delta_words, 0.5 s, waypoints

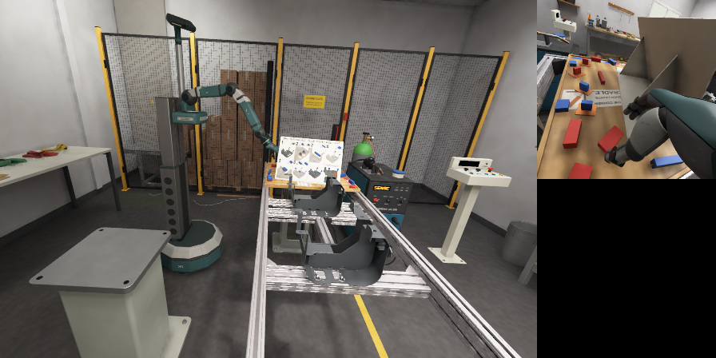R 98 422 1641, 25 92 30, 76 0 -65, 71, tips 15 4 125, 21 90 126, 4 90 125. Base. Camera 517, 2 34 94, 100 -5 0

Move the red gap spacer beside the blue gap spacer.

R down 9 tipnear 1 ccw 1 close 1t500502500i500499500m500498500
